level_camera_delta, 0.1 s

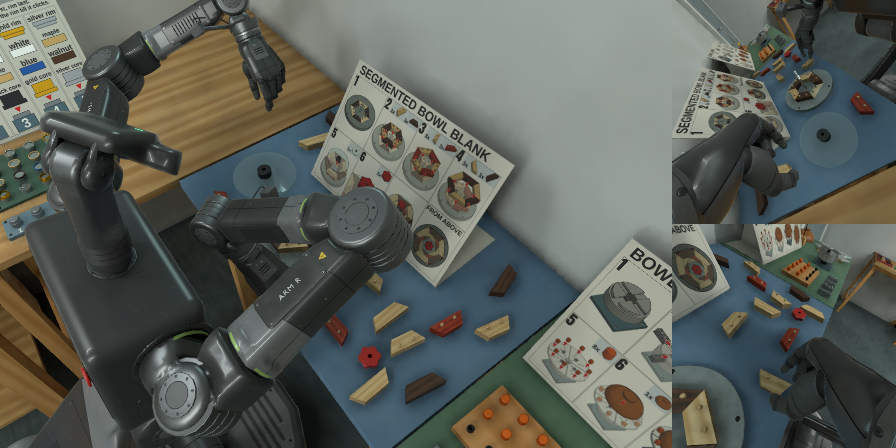R -98 882 530, 14 95 28, 70 10 -71, 21, tips 15 22 124, 15 72 126, 6 43 74, -10 40 66, -21 39 60. L -176 767 957, -1 100 0, -59 0 81, 22, tips 15 -21 124, 15 -72 125, 6 -44 74, -10 -40 66, -21 -39 60. Base. Camera 931, -1 79 61, 100 1 0

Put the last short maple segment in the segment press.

R500505499500500500499t500500500i500500500m500500499r500500499l500500500 L500500500500500500499t500500500i500500500m500500500r500500499l500500500 B500500500
